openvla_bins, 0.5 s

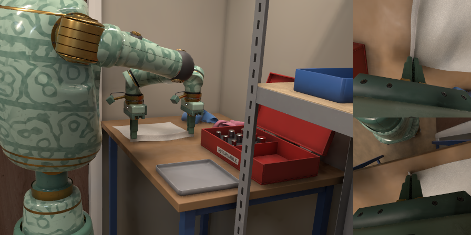R -158 65 1409, -4 97 24, -40 -24 89, 3. L 55 51 1507, -5 97 26, -40 -25 88, 3. Base. Camera 449, 5 -97 -25

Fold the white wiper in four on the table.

139 103 100 130 126 128 13 139 103 100 127 127 129 12 128 128 128
